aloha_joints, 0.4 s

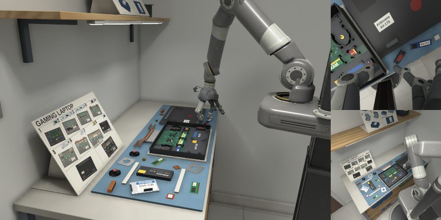R joints -2 39 -31 122 39 31 39, 483 -196 84, 7 -3 -100, -36 -93 0, 39, tips 0 -32 176, 30 125 157, 0 30 178, -30 122 159. Torso joints 873. Base. Camera 40 1160 593, 43 -84 -32, -89 -46 2
[-0.034, 0.684, -0.538, 2.125, 0.674, 0.534, 0.675, 0.25, 0.000, -0.032, 0.176, 0.030, 0.125, 0.157, 0.000, 0.030, 0.178, -0.030, 0.122, 0.159, 0.873, 0.000, 0.000, 0.000]

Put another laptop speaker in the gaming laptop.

[0.180, 0.691, -0.389, 2.028, 0.412, 0.581, 0.143, 0.26, 0.000, -0.032, 0.176, 0.030, 0.125, 0.157, 0.000, 0.029, 0.178, -0.030, 0.125, 0.156, 0.873, 0.000, 0.000, 0.000]
